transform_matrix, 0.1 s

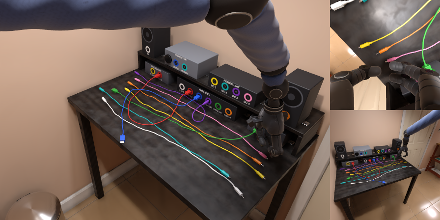R 261 -1116 69, 0 -16 -99, 100 -3 0, 18, tips 0 -20 158, 15 19 160, -15 21 160. Base. Camera -411 -650 775, 80 -10 -60, -12 -99 1
matrix: 0.025 1.000 -0.003 0.261 0.987 -0.025 -0.158 -1.116 -0.158 0.001 -0.988 0.069; gripper: 0.018; thumb: 0.000 -0.020 0.158; index: 0.015 0.019 0.160; middle: -0.015 0.021 0.160
base: 0.000 0.000 0.000

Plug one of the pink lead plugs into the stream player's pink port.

matrix: 0.179 0.984 -0.022 0.262 0.972 -0.181 -0.147 -1.117 -0.149 0.005 -0.989 0.068; gripper: 0.019; thumb: 0.000 -0.021 0.159; index: 0.015 0.020 0.160
